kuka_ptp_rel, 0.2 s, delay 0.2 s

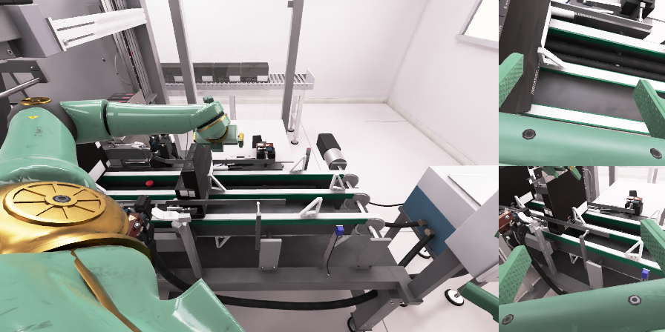R joints 29 39 -22 125 -100 66 -55, 388 -67 1331, 17 97 -19, 98 -16 8, 110. L joints 54 86 -63 118 -164 90 58, 428 525 1216, 47 46 -75, 70 -71 0, 110. Torso joints 545. Camera 79 60 1594, 55 54 -63, 70 -71 0

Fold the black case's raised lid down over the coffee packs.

L: PTP_REL {A1 -1.56, A2 -2.10, A3 -0.59, A4 -6.49, A5 1.03, A6 -5.78, A7 0.18}
